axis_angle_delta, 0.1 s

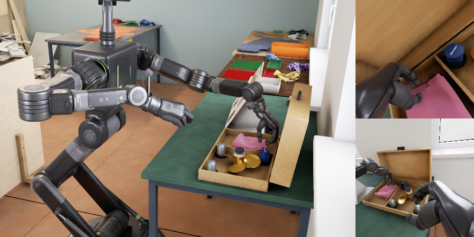R 392 -197 1041, 6 71 -70, 100 -1 8, 30, tips 15 25 124, 23 70 126, 6 69 125, -10 40 66, -22 39 60. L 668 138 854, -16 1 -99, -99 5 16, 17, tips 15 -30 124, 24 -63 125, 6 -63 125, -10 -40 66, -21 -39 60. Base. Camera 785 -1477 1556, -28 89 -36, 95 31 2

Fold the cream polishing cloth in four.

right position: 0.0 0.0 0.0; thumb: 0.0 0.0 0.0; middle: 0.0 0.0 0.0; ring: 0.0 0.0 0.0; little: 0.0 0.0 0.0
left position: -0.3 0.0 0.8; rotation: 0.00 -1.00 0.00 0.9; gripper: 2.3; thumb: 0.0 0.5 0.0; index: 0.0 -0.5 0.0; middle: 0.0 -0.6 0.0; ring: 0.0 0.0 0.0; little: 0.0 0.0 0.0
base: 0.0 0.0 0.0
